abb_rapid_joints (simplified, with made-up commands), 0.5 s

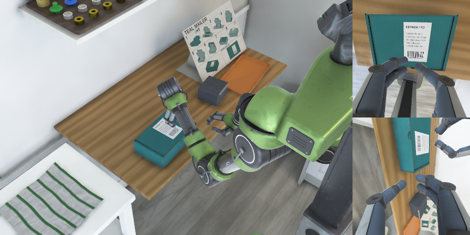R joints -28 -11 128 -4 -105 16, 471 -64 1016, 79 14 -60, 59 10 80, 19, tips 0 -19 146, 12 18 146, -12 18 147. L joints -14 23 96 31 -99 119, 593 49 1032, 8 9 -99, 12 -99 -8, 14, tips 0 16 145, 12 -16 147, -12 -15 147. Torso joints 716. Base. Camera -238 852 2221, 50 -49 -71, -70 -71 0
T_ROB_R: MoveAbsJ [-27.6,-10.9,128.3,-4.0,-104.8,16.4], v10, fine, tool0;
T_ROB_R: g_MoveTo 19.5;
T_ROB_R: Set_thumb [0.0,-18.7,145.6];
T_ROB_R: Set_index [11.5,17.5,146.2];
T_ROB_R: Set_middle [-11.5,18.2,146.8];
T_ROB_L: MoveAbsJ [-14.2,23.1,95.9,31.3,-99.0,119.4], v10, fine, tool0;
T_ROB_L: g_MoveTo 14.0;
T_ROB_L: Set_thumb [0.0,15.7,145.1];
T_ROB_L: Set_index [11.5,-15.5,146.6];
T_ROB_L: Set_middle [-11.5,-15.3,146.5];
Set_torso [715.8];
Set_base [0.0,0.0,0.0];

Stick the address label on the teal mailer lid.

T_ROB_R: MoveAbsJ [-27.6,-11.0,128.5,-4.0,-104.9,16.4], v10, fine, tool0;
T_ROB_R: g_MoveTo 80.7;
T_ROB_R: Set_thumb [0.0,-53.3,145.8];
T_ROB_R: Set_index [11.5,52.6,147.1];
T_ROB_R: Set_middle [-11.5,51.8,147.0];
T_ROB_L: MoveAbsJ [-8.7,15.5,114.1,35.5,-104.7,121.5], v150, fine, tool0;
T_ROB_L: g_MoveTo 76.5;
T_ROB_L: Set_thumb [0.0,51.0,145.3];
T_ROB_L: Set_index [11.5,-50.4,146.7];
T_ROB_L: Set_middle [-11.5,-50.3,146.6];
